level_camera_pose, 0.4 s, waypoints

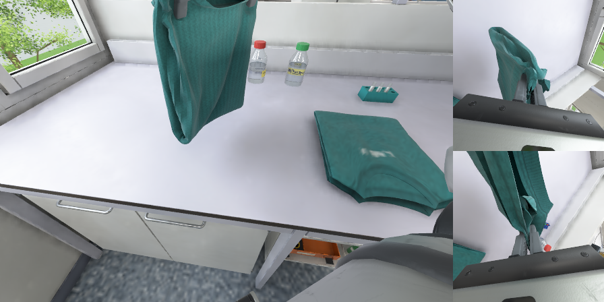R 52 35 522, -32 85 42, -63 -52 58, 7. L -82 35 377, -31 85 43, -63 -52 58, 9. Base. Head -24 45. Camera 393, 0 70 71, 100 0 0
R513509381468585542437448558007 L480509344469585543437448558009 B500500500 E500500

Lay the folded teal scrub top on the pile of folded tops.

R513509380468585542437448558007 L480508344469585543438448558005 B500500360
